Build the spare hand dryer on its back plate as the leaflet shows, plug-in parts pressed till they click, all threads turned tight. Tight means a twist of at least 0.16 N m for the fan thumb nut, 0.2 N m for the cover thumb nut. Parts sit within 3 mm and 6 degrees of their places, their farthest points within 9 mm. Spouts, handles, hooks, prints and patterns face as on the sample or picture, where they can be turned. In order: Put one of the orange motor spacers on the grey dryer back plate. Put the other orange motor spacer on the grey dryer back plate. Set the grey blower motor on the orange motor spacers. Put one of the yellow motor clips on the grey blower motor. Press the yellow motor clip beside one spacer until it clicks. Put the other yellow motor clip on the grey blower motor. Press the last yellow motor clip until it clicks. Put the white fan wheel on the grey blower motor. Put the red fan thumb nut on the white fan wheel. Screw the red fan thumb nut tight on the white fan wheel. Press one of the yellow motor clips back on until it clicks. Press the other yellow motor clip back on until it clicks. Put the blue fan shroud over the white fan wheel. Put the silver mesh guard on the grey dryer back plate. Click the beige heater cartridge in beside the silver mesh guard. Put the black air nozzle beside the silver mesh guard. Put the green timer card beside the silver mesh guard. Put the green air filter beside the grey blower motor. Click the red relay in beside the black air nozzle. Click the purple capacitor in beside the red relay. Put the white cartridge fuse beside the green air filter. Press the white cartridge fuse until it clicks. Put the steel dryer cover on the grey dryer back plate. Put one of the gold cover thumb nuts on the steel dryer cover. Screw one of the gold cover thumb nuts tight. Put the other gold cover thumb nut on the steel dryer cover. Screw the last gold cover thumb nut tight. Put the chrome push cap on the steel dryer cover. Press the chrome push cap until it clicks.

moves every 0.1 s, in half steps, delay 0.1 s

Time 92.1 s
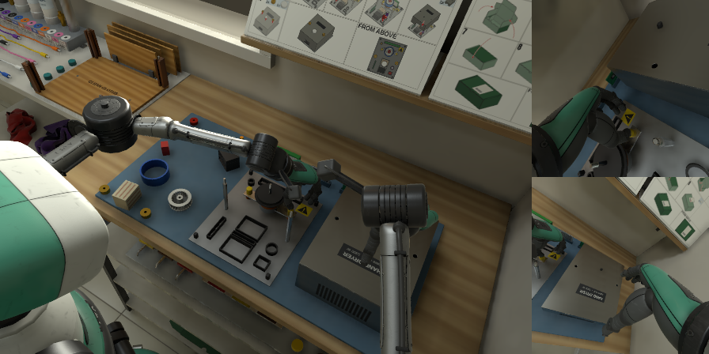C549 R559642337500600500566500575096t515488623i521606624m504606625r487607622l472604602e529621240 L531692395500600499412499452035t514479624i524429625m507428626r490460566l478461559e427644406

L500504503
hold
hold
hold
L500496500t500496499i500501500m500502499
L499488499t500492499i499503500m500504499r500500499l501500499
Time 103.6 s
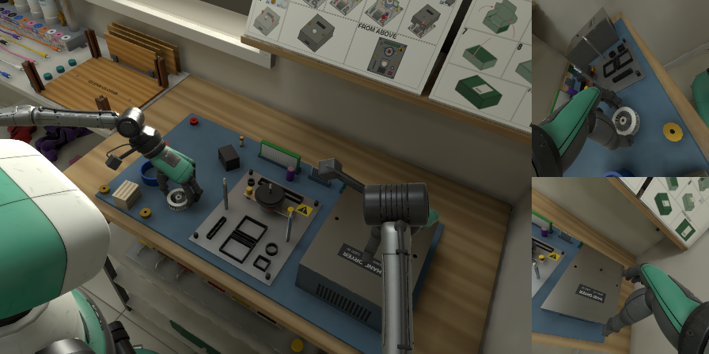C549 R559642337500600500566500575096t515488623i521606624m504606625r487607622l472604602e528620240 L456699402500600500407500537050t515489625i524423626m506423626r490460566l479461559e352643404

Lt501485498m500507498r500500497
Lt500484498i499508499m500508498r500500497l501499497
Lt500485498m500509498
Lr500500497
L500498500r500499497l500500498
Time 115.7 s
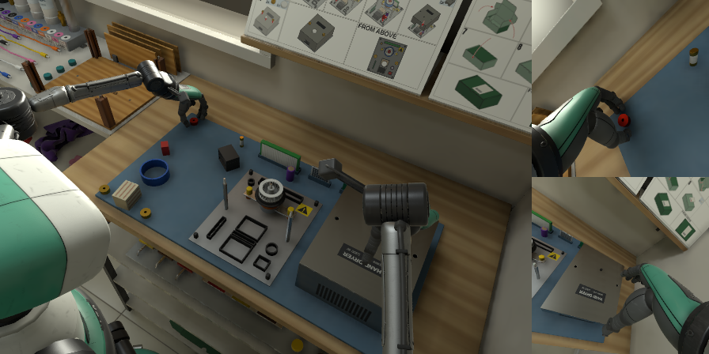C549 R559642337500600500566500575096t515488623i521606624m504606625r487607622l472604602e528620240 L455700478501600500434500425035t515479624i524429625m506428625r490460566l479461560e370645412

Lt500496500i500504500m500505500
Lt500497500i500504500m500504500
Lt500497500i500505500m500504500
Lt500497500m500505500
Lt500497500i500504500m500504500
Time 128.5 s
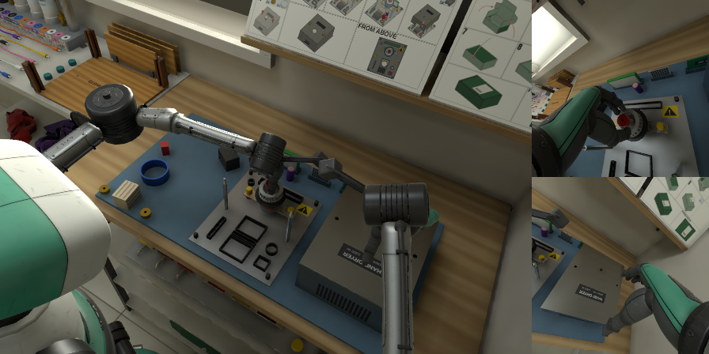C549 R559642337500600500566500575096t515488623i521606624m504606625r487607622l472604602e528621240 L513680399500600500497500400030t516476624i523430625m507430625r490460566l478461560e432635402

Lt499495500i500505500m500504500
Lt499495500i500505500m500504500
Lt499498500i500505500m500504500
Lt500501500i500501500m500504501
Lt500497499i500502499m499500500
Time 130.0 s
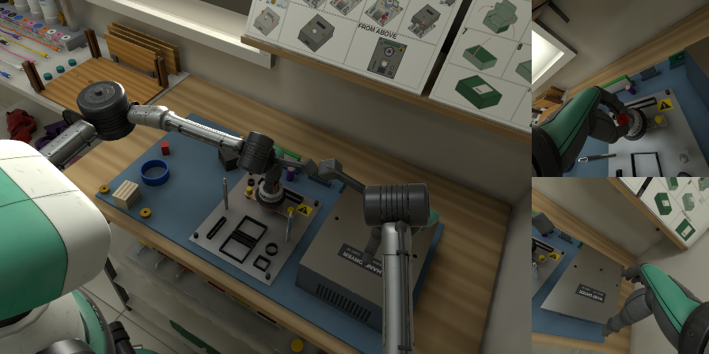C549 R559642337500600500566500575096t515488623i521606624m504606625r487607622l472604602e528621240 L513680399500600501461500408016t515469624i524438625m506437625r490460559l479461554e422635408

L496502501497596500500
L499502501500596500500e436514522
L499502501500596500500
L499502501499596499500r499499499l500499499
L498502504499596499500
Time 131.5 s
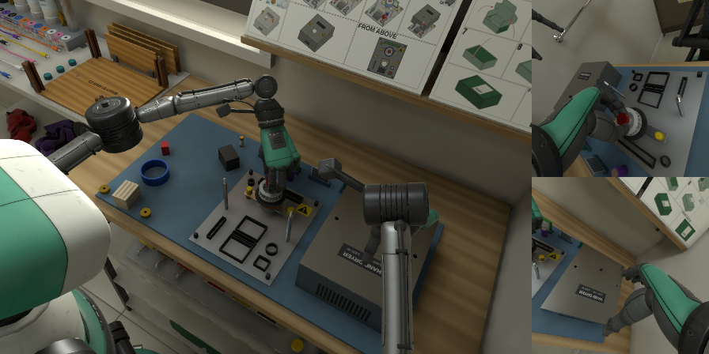C549 R559642337500600500566500575096t515488623i521606624m504606625r487607622l472604602e528621240 L513681400500600500481500598017t515469624i524437625m506436625r490457556l478458551e436643400

L500500500503536500500
L500500500503514500500
hold
hold
hold
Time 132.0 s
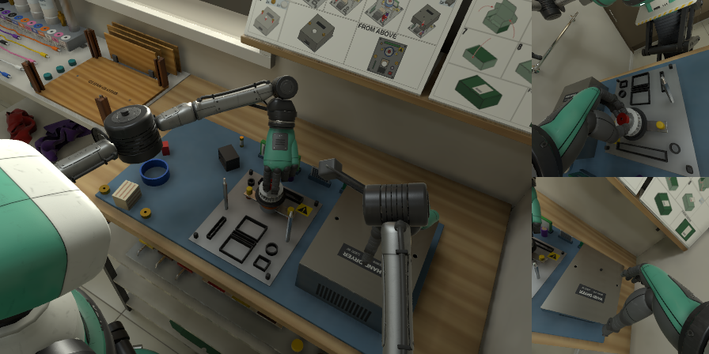C549 R559642337500600500566500575096t515488623i521606624m504606625r487607622l472604602e528621240 L513681400500600500503500600017t515469624i524437625m506436625r490457556l478458551e442641395

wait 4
Lt500490497i499506498m500505498
Lt501500500i500501500m500501500
Lt500501500i500499500m500499500
Lt500501500i500498500m500498500
Lt500501500i500498500m500497500
Lt500502500i500497500m500497500
Lt500506500i500493500m500494500r500502504l501502502
L500498500i500494500m500496500r500501503l501502503
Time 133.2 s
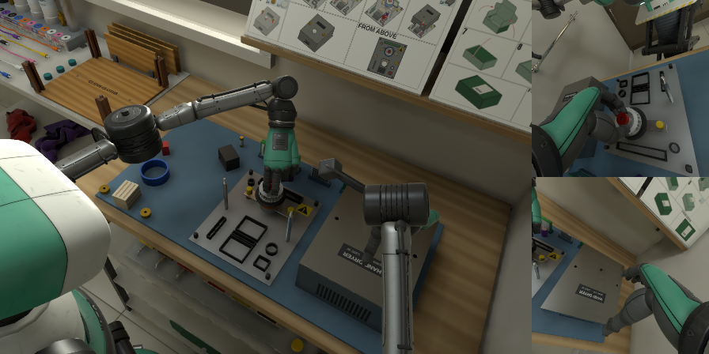C549 R559642338500600500566500575096t515488623i521606624m504606625r487607622l472604602e528621240 L513681400500600500503500600026t515473625i524433626m506432625r490457556l478459551e442641395

Li500496500r500502507l501502505
Lr500500504
Lr500500504
L500496500r500500502l500500502
L499494499500486500500r500500502
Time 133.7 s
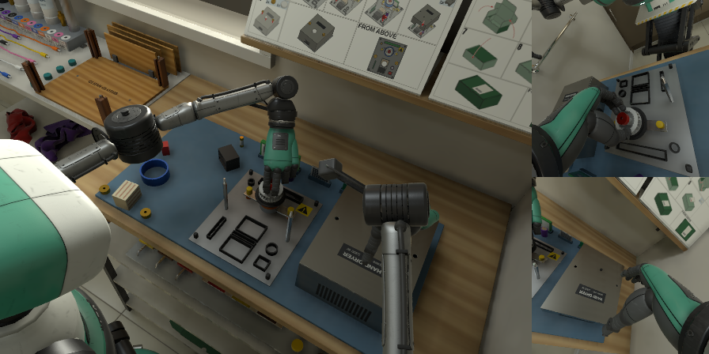C549 R559642338500600500566500575096t515488623i521606624m504606625r487607622l472604602e528621240 L513680400500600500503500600033t515477624i524429626m506429625r490459563l479461557e442641395

L499496499500460500500r500500502l500500502
L497500500500432500500r500500502l500500502e418516561
L497500500500408500500r500501501
L497500500500394500500i500501500r500501501
L497498500499390499500e394500548
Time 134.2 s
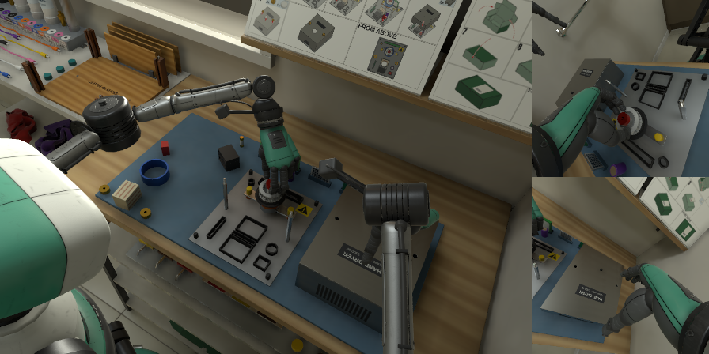C549 R559642338500600500566500575096t515488623i521606624m504606625r487607622l472604602e528620240 L513680400499600501443498582033t515477624i524429626m506429625r490459566l478461559e422644408

L497498497499392499500
L499500496499394499500
L500500497501396499500
L500500497501398499500
L500498497500398500500
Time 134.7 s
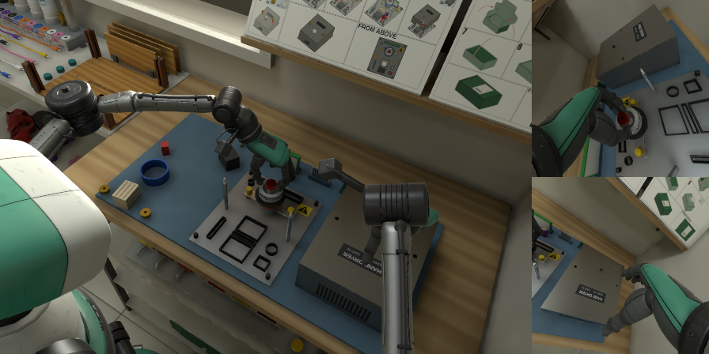C549 R559642337500600500566500575096t515488623i521606624m504606625r487607622l472604602e528621240 L512680399499600501400499502032t515477624i524430626m506429625r490460566l478461559e406640414

L501500499500394500500e521470493
L503500500500390500500
L501500499501390499500
L501498499501390501500e581482470
L501498499501388501500
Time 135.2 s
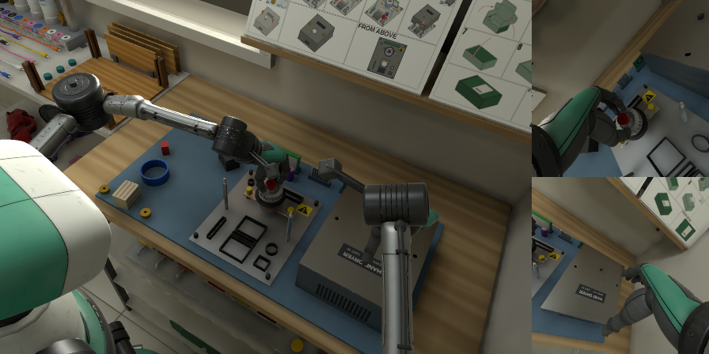C549 R559642337500600500566500575096t515488623i521606624m504606625r487607622l472604602e528621240 L513680399501600500433500426032t515477624i524430626m506429625r490460566l478461559e413635412

L501498499501394501500
L501502499503410503500e579496455
L500500500501432504500e558488462
L499500499500464503500
L499498499
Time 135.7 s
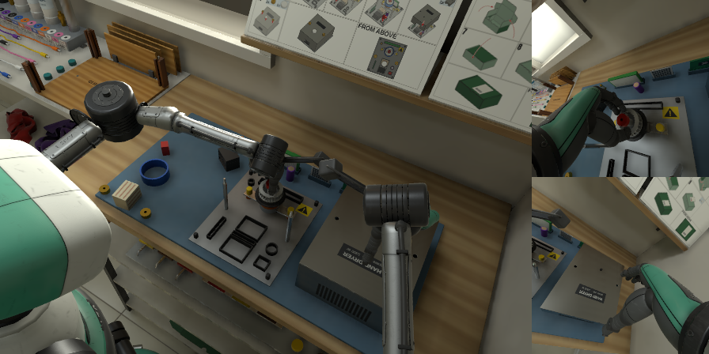C549 R559642337500600500566500575096t515488623i521606624m504606625r487607622l472604602e528620240 L513680399500600501505501400032t515477624i524430626m506429625r490460566l478461559e434632401

hold
L499500501500500500500t500496500i500505500m500503500
L500500500t500495500i500506500m500504500
Lt499495500i500506500
Lt499495500i500506500m500504501
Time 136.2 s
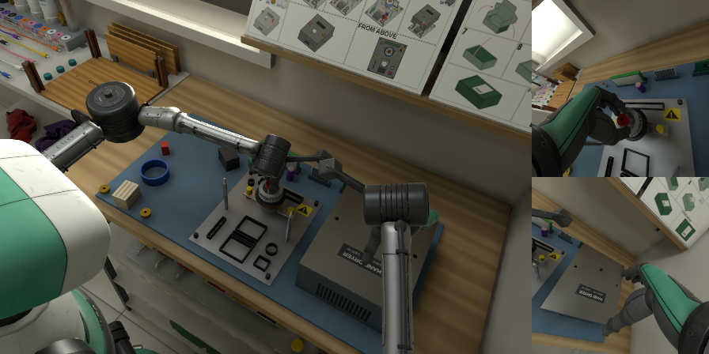C549 R559642338500600500566500575096t515488623i521606624m504606625r487607622l472604602e528620240 L513680399500600500506500400025t516473624i524434626m506432625r490460566l478461559e434632401

Lt500496500i500506500m500504501
Lt500495500i500507500m500505500
Lt500501499i499501499m500506499
Lt500496499i499504499m500502499
Lt501488497i498506498m500504498r500500499l501500499
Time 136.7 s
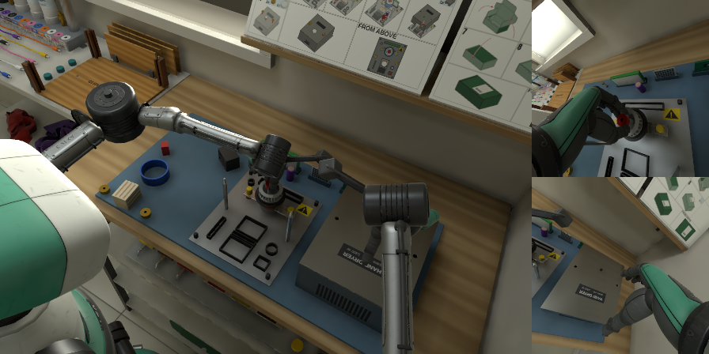C549 R559642338500600500566500575096t515488623i521606624m504606625r487607622l472604602e528621240 L513680399500600500506500400019t515473625i524439626m506437626r490460566l478461559e434632401

Lt502480494i498510497m500507497r500500497l501500497
Lt502480494m500508497
L499502499i498511496r500500497e497492500
L497504500500506500500m499509496r500500497l500500498e493480501
L497504500500528500500t502481494l501500498e480480511
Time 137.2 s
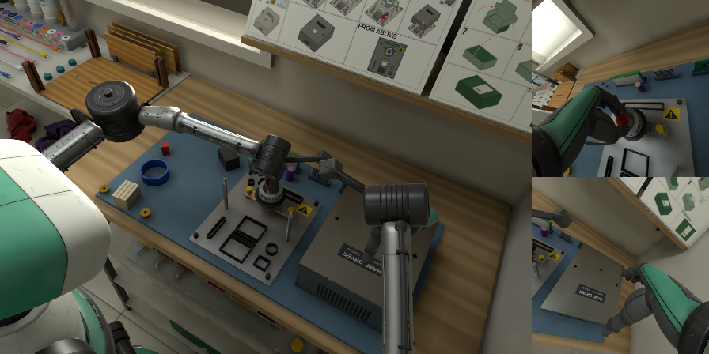C549 R559642337500600500566500575096t515488623i521606624m504606625r487607622l472604602e528620240 L513680399500600501504501400016t515470624i524440626m506437625r490460562l479461556e433630401

L499504501499552501500t502479493i498511496r500500497l501499498
L499504501499576501500r500500497l500499498
L497504503499590499500t501479493l500500498
L496504501499598499500r500499497l500500498
L496504501500600500500
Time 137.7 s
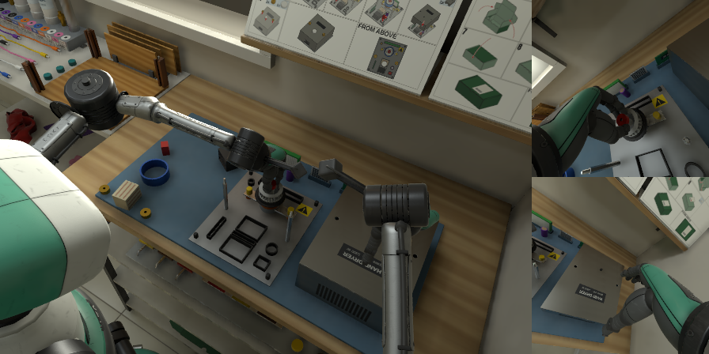C549 R559642337500600500566500575096t515488623i521606624m504606625r487607622l472604602e528621240 L513680399500600500442500419016t516470624i524439626m506438625r490460558l479460553e418631409

L496504501500600500500
L496504501499598501500t500479493r499499499l500499499e443518518
L497504503497598500500
L498502504499598499500
L497502506499598499500r500498499l500499499
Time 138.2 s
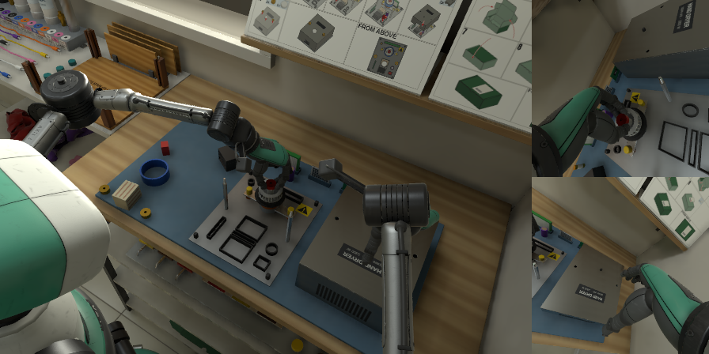C549 R559642337500600500566500575096t515488623i521606624m504606625r487607622l472604602e528620240 L513680399499600501400499493016t515470624i524439626m505437625r490458557l478459551e406636413

L498502504499598499500
L500502503499600499500e537526492
L500502503499600499500
L500502503499600499500
L500502503499598499500
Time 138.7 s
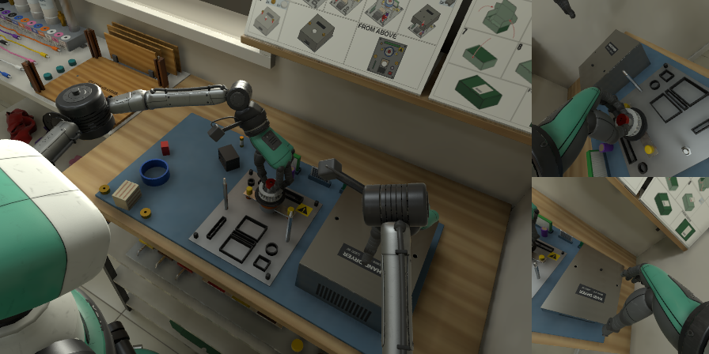C549 R559642337500600500566500575096t515488623i521606624m504606625r487607622l472604602e528621240 L513681400500600501425499566016t515469624i524439626m505437625r490457556l478458551e413641412

L501500501500598500500e599496453
L503502500499594501500t500480493
L501500499499582501500e592478435
L501500499500560500500
L501500499500532500500
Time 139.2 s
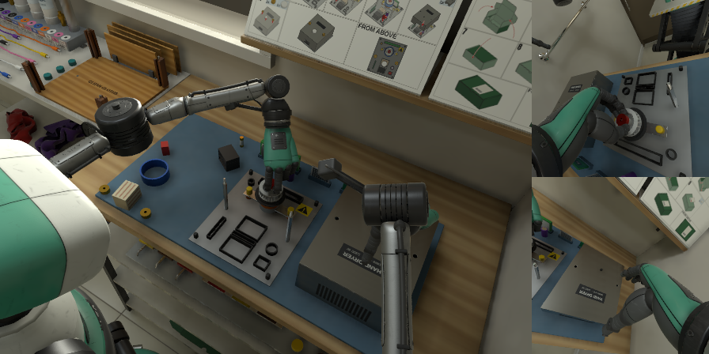C549 R559642337500600500566500575096t515488623i521606624m504606625r487607622l472604602e528621240 L513681400500600500497500600016t515470624i524439626m506437625r490457556l478458551e439640397

L501500499500512500500
hold
L500500500
Lt499487496i499508498m500506498
Lt500497500i500502500m500501500
Lt500501500i500499500m500499500
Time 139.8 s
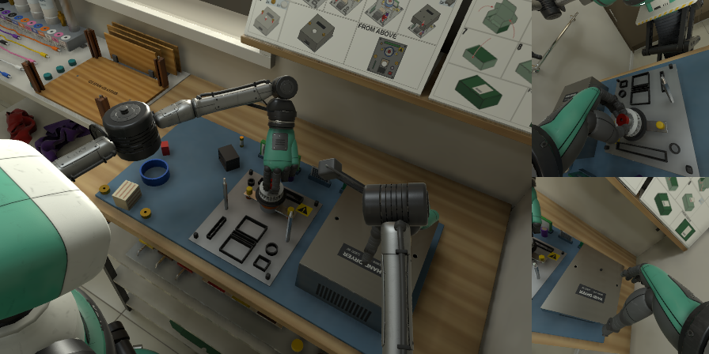C549 R559642337500600500566500575096t515488623i521606624m504606625r487607622l472604602e528621240 L513681400500600500503500600019t515472625i524438626m506436625r490457556l478458551e441639395

Lt500501500i500498500m500498500
Lt500501500i500498500m500498500
Lt500502500i500497500m500497500
Lt500507500i499491500m500494500r500501502l500501501
Lt500505500i499490499r500504504l501503503
Li500494499r500501505l501502505
Lm501499500r500501503
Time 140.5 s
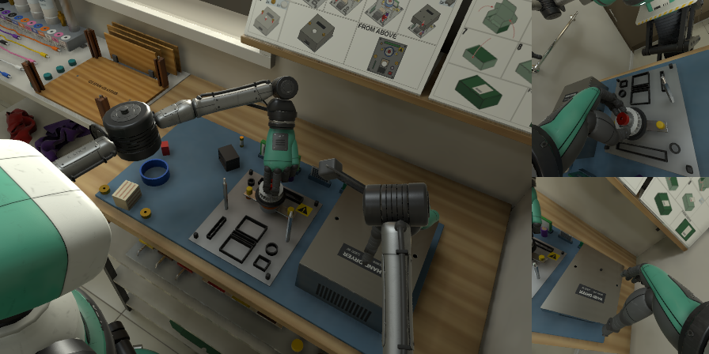C549 R559642337500600500566500575096t515488623i521606624m504606625r487607622l472604602e528621240 L513681400500600500503500600033t515477625i523429626m506430625r490459558l478460553e441639395

Li500501500r500499505l500500502
L500496500i500501500l500500503
L500494500500492500500
L500494500500470500500r500500502l500500503
L497498500500444500500
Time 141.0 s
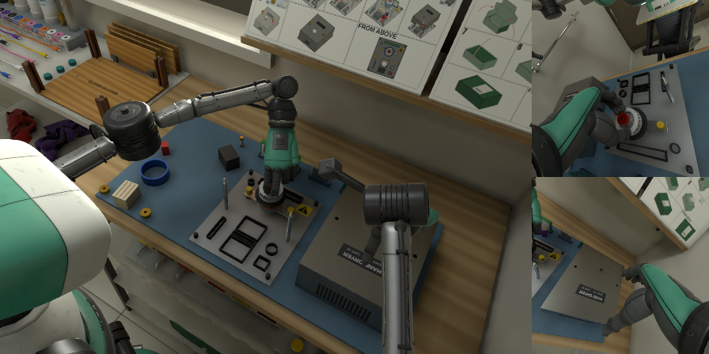C549 R559642337500600500566500575096t515488623i521606624m504606625r487607622l472604602e528621240 L513680400500600500498500600033t515477625i524429625m507429625r490459564l478461558e439640398

L496500501500418500500r500501501e403508567
L496500501500402500500r500501501l501500501
L496498498500394500500
L497498497500394500500
L500498497501396499500e423474523
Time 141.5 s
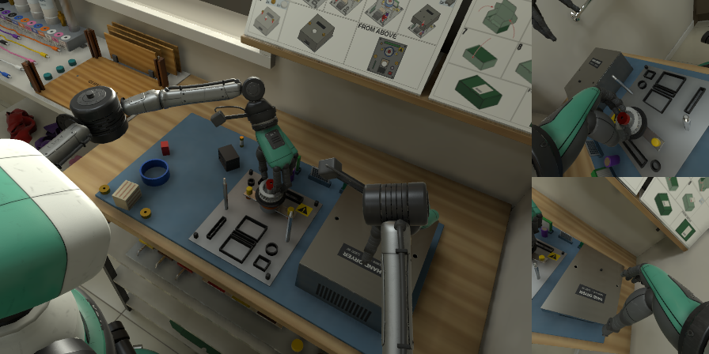C549 R559642338500600500566500575096t515488623i521606624m504606625r487607622l472604602e528621240 L512680400499600501428499569033t515477625i524429625m507429625r490460566l479461559e414640412

L500500497500398497500
L500500497499402499500
L500500497499402499500
L500500497500402500500e503462494
L501500499500400500500
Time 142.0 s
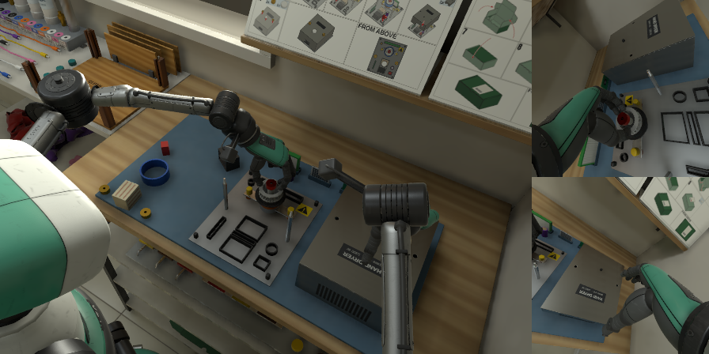C549 R559642337500600500566500575096t515488623i521606624m504606625r487607622l472604602e528621240 L512680399500600500401500487033t515477625i524429625m507429625r490460566l479461559e406632413

L501498499501396501500
L500500500501394501500
L501500501503394500500e582478467
L503500500501394501500
L501498499501392501500
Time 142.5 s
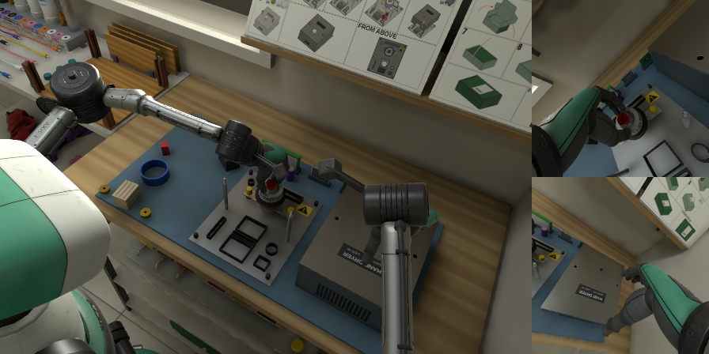C549 R559642338500600500566500575096t515488623i521606624m504606625r487607622l472604602e529621240 L513680399501600500450500413033t515477625i524429625m507429625r490460566l479461559e422626407

L501498499500394503500e586500449
L500500497500406503500e576496447
L500500497500424503500e559484449
L499500499501454501500e538482464
L499498499501482501500
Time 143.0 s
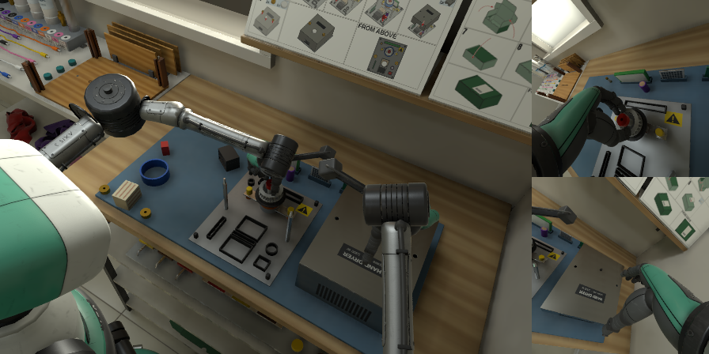C549 R559642337500600500566500575096t515488623i521606624m504606625r487607622l472604602e528621240 L513680399500600500528500404033t515477625i524429625m507429625r490460566l479461559e439624395

L497500500
Lt500497500i500501500m500502500
Lt500494500i500504500m500505500
Li500504500
Lt500495500i500504500m500505500
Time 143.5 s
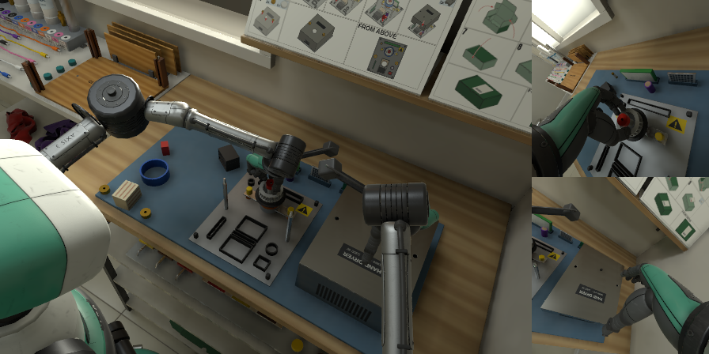C549 R559642338500600500566500575096t515488623i521606624m504606625r487607622l472604602e528621240 L513680399500600501532501405027t515474625i524431625m507432625r490460566l479461559e439624394

Lt500495500i500504500m500505500
Lt500495500i500504500m500505500
Lt500500499i500504500m500505500
Lt500497499i500501500m500502499
Lt501488497i499503499m499504498r500500499l500500499
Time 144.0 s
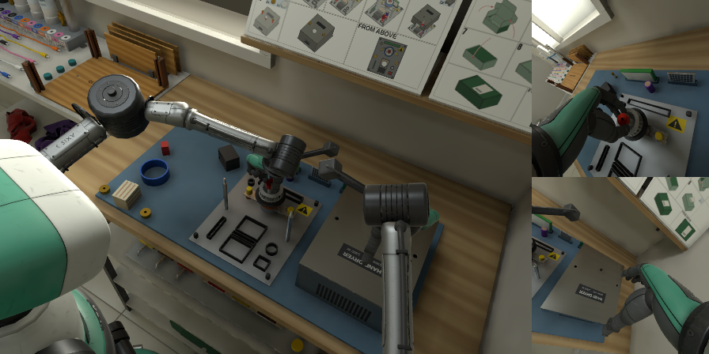C549 R559642337500600500566500575096t515488623i521606624m504606625r487607622l472604602e528621240 L513680399500600501531501405020t515472625i524436626m507437626r490460566l479461559e439624394

Lt502480494i499506498m499507496r500500497l500500497
Lt502477493i499509497m499509496
L500502500t502479493r500500497
L500504500m500509496r500500497l501499498e500494497
L500504500500518500500t502482494l501499498e490478501
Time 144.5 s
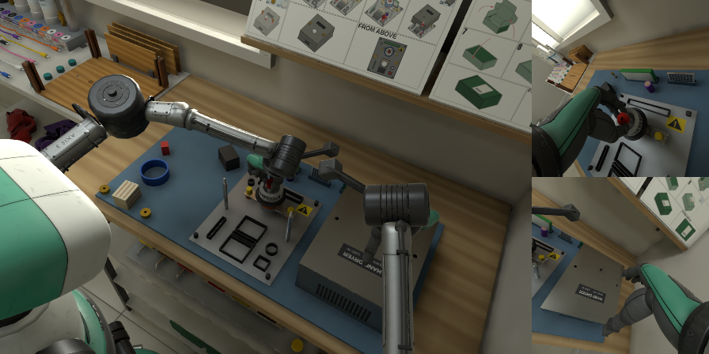C549 R559642337500600500566500575096t515488623i521606624m504606625r487607622l472604602e528621240 L513680399500600501531501405016t515468624i524436625m506438625r490460563l479461557e439623394

L497504500500542500500m500509497r500500497l501499498
L497504500500566500500t501481494i498510497r500500497l500500498
L499504501497584500500l500500498
L499504501497594500500t501480493r500499497l500500498
L499504501500596500500
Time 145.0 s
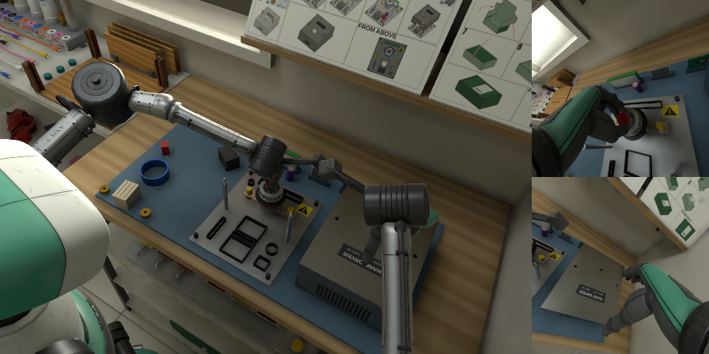C549 R559642337500600500566500575096t515488623i521606624m504606625r487607622l472604602e528620240 L513680399500600500481500402016t516468624i524436625m506438625r491460559l479460553e426620403

L497504500500596500500e423510540
L499504499500596500500r499499499l500499499
L499504499497596500500
L499504501497596500500e443528524
L499504501499598499500t501481493r500498499l500499499
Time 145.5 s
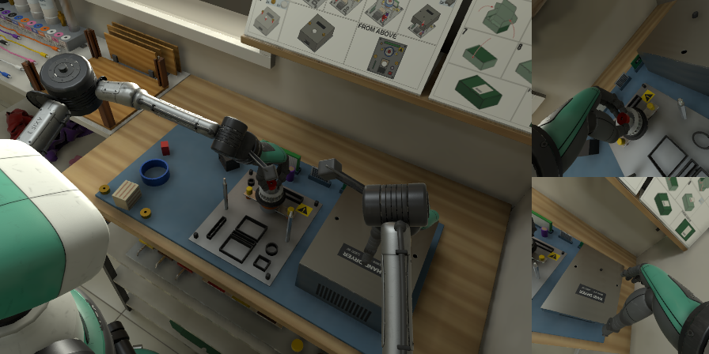C549 R559642337500600500566500575096t515488623i521606624m504606625r487607622l472604602e528620240 L513681399499600500414499449016t516468624i524436625m506438625r490458557l478459552e409625411

L499504501499598499500
L500502500499594499500
L500502503499592499500
L500502503499594499500e531534498
L500502500499596501500
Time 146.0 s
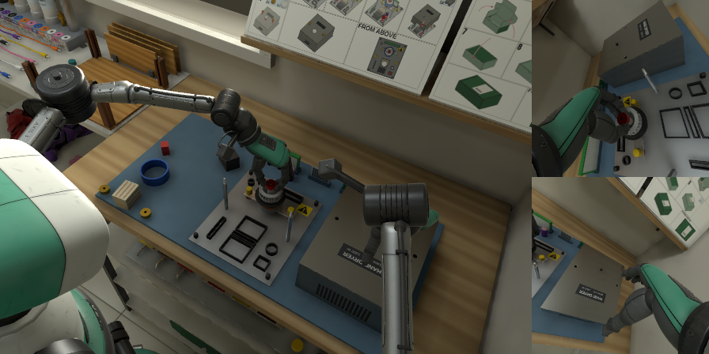C549 R559642337500600500566500575096t515488623i521606624m504606625r487607622l472604602e528620240 L513681400500600501405500531016t516468624i524435625m506438625r490457556l478458551e408634413

L500502500499596501500
L500502500499596499500
L500502500499596499500
L500500500500596500500t500481494e602500448
L500502500499586501500
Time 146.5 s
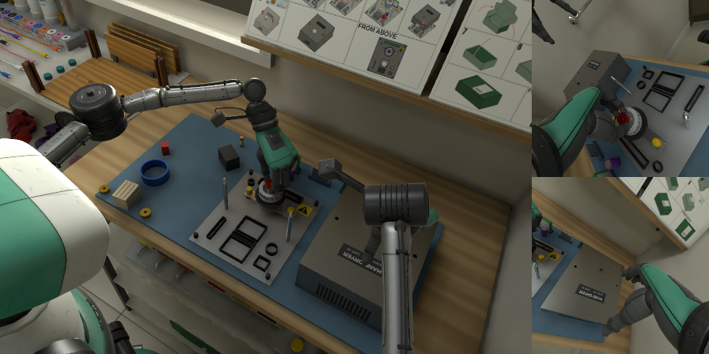C549 R559642337500600500566500575096t515488623i521606624m504606625r487607622l472604602e528620240 L513681400500600501453500588016t516468624i524435625m506438625r490457556l478458551e424639408

L500502500501570501500
L499500501501544501500
L499500501501520501500
Lt500482494
Lt500483495m500508497
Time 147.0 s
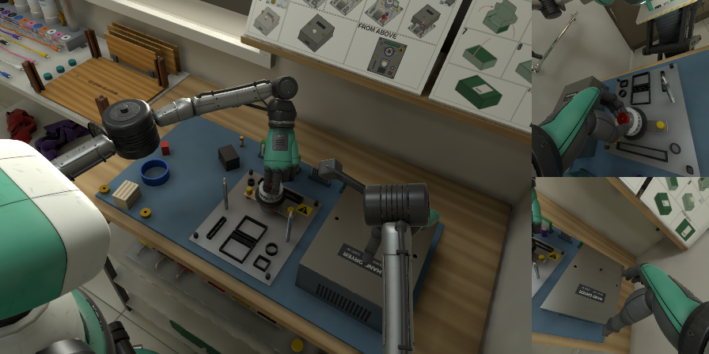C549 R559642337500600500566500575096t515488623i521606624m504606625r487607622l472604602e528620240 L513681400500600500503500600016t515468624i524436625m506438625r490457556l478458551e442638395

Lt500484495i499509497
Lt500493498i499504499m500503499
Lt501500500i500499500m500499500
Lt500501500
Lt500501500i500498500m500498500
Lt500502500i500498500m500498500
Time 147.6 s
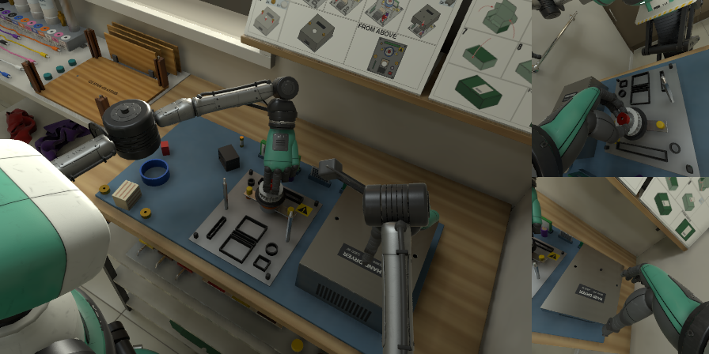C549 R559642337500600500566500575096t515488623i521606624m504606625r487607622l472604602e528620240 L513681400500600500503500600021t515471624i524433625m506436626r490457556l478458551e442638395

Lt500504500i500496500m500496500
Lt500507500i500494500m500493500r500502504l500502503
Li500496500m500493500r500501503l500501503
Lt500503500i500499500m501497500r500502507l501502506
Lr500500504l500501503
L500496500r500501503
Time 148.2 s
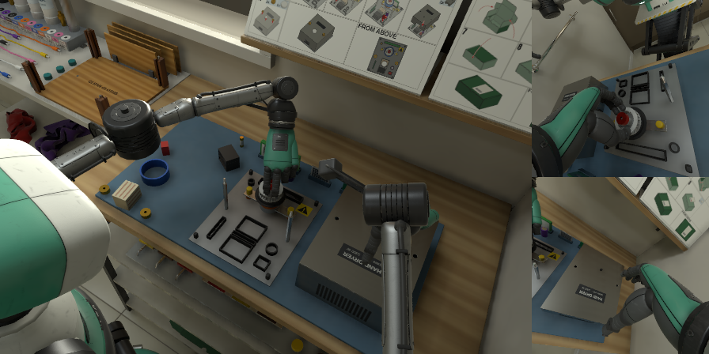C549 R559642338500600500566500575096t515488623i521606624m504606625r487607622l472604602e528620240 L513681400499600500503500600033t515477624i524428625m506428626r490458560l478459554e441638395

L500494500r500500502l500500502
L499494499500480500500e471492525
L499496499500454500500r500500502
L496500501500426500500r500500502l501500502
L497498500500404500500e388496565
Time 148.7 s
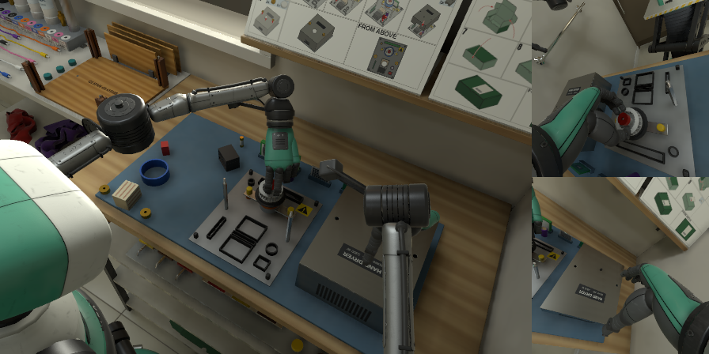C549 R559642337500600500566500575096t515488623i521606624m504606625r487607622l472604602e528621240 L513680400499600501488499599032t515477625i524429625m507429625r490459564l478460558e436637400

L496498498500392500500r500501501
L497498497499388499500r500501501l500501501
L499500496500392497500e412468526
L500500497500400497500
L499500499500406497500
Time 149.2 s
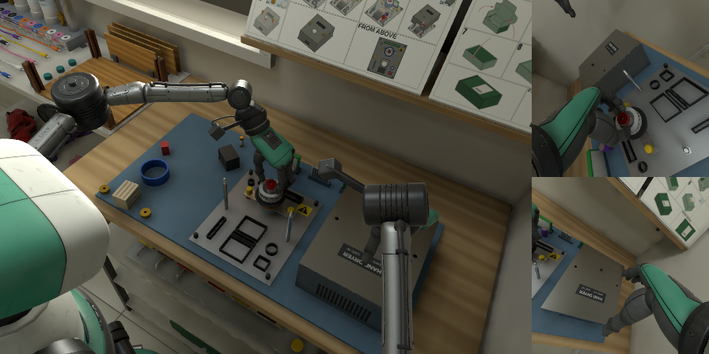C549 R559642337500600500566500575096t515488623i521606624m504606625r487607622l472604602e528621240 L513680400499600501410499543032t515477625i524429625m507429625r490460566l479461560e408631412

L499500499500408500500
L499498499500408500500e499450490
L500498497500404500500
L501498499501400499500e540452476
L501504499500394500500
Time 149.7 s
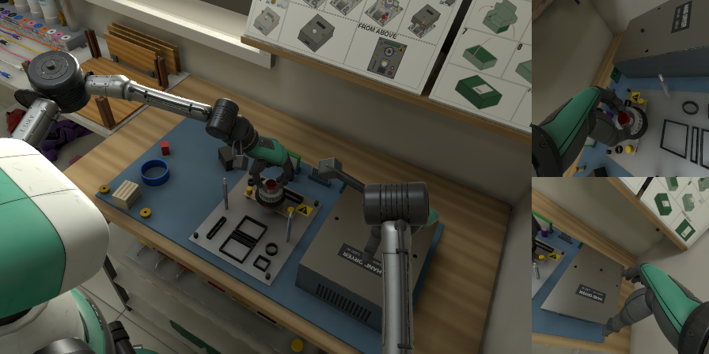C549 R559642337500600500566500575096t515488623i521606624m504606625r487607622l472604602e528620240 L512680399500600500408500462032t515477625i524429625m507429625r490460566l479461560e409619409

L503500500501390501500
L503500500501388501500e589478454
L501498499501388501500
L501498499501388501500
L502498496501390501500e589512443
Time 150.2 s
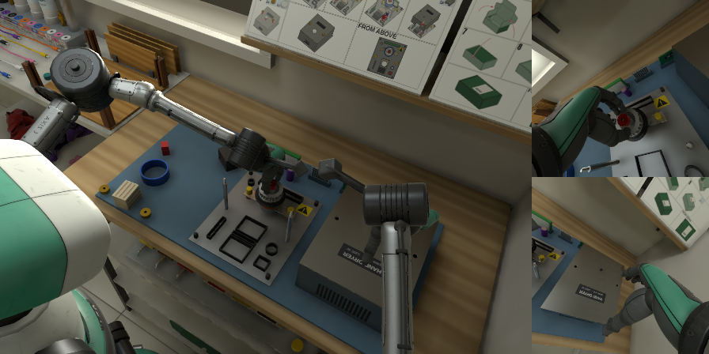C549 R559642337500600500566500575096t515488623i521606624m504606625r487607622l472604602e528621240 L513680399501600500480500402032t515477625i524429625m507429625r490460566l479461560e429615399

L500502497500402503500
L500500497500418503500
L500502497499448501500
L500500497499478501500
hold
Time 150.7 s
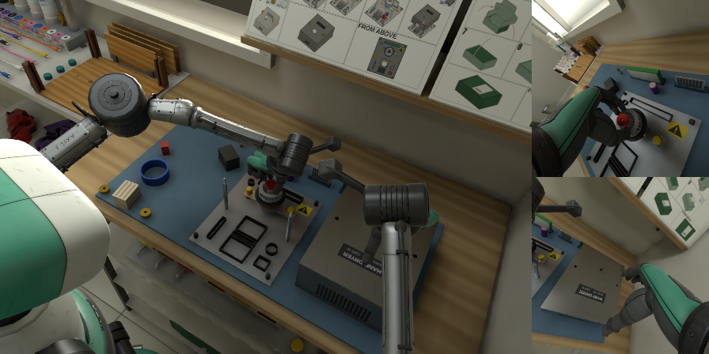C549 R559642337500600500566500575096t515488623i521606624m504606625r487607622l472604602e528620240 L513680399500600500547500412032t515477625i524429625m507429625r490460566l479461560e443620389

Lt500498500i500501500m500502500
L499500499t500495500i500505500m500505500
Lt500495500m500505500
Lt500495500i500505500m500506500
Lt500495500i500505500m500506500
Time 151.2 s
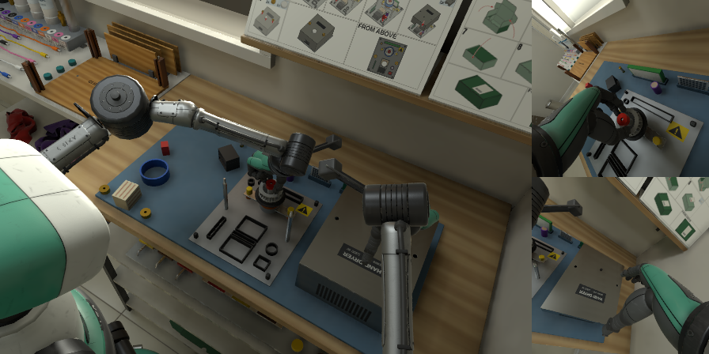C549 R559642337500600500566500575096t515488623i521606624m504606625r487607622l472604602e528620240 L513680399499600500548500412024t515473625i524433625m507434626r490460566l479461560e443620389

Lt500496500i500505500m500506500
Lt500501500i500505500m500500499
Li500503500
Lt501491498i499502499m499505498r500500499l500500499
Lt501484495i499504498m499509497r500500497l501500497
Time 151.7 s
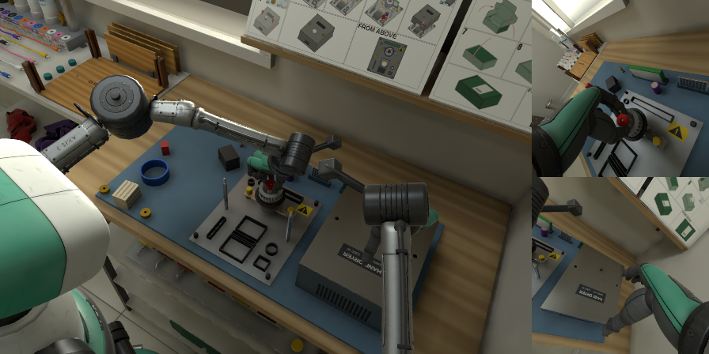C549 R559642338500600500566500575096t515488623i521606624m504606625r487607622l472604602e528620240 L513680399499600500548500412019t515472625i524438626m507436625r490460566l479461560e443620389

Lt501486496i499505498
L500502500t501485496i499507498m500509497r500500497l501499497
L500504500r500500497l501499497
L499506499500516500500r500500497e491490505
L499506499500540500500t501484495m499510497r500500497l500500498
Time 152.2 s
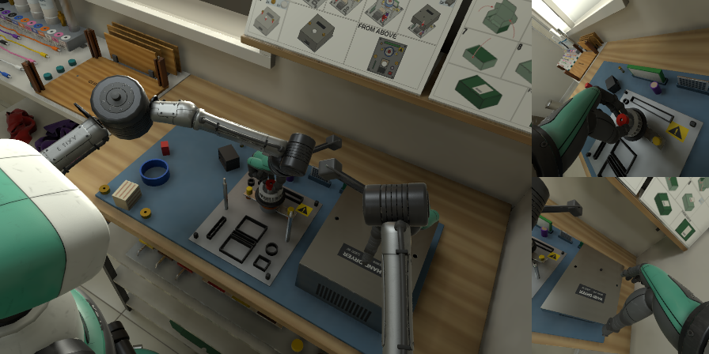C549 R559642337500600500566500575096t515488623i521606624m504606625r487607622l472604602e528620240 L513681399500600500544500410017t515470624i524439625m507437625r490460561l479460555e442619390

L497506500500568500500t501482494i499508497m499511496r500500497l500500498
L499504501500588500500t501480493l500500498
L497504500500598500500i498509497r500499498l500499498e424484550
L497504500497600500500t500480494m500511496l500499498
L496504501499602501500t499480494r499499498e414500549
